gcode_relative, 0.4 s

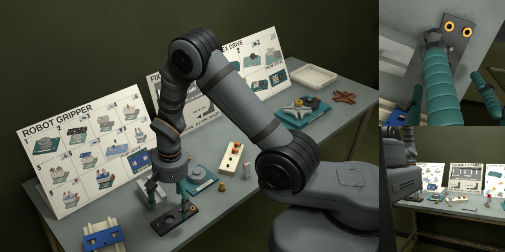R 489 171 58, 0 0 -100, -50 -86 0, 98. Base. Camera -95 592 884, 61 -52 -59, -65 -76 -1

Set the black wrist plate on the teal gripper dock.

G91 G1 X1.2 Y-0.2 Z-34.3
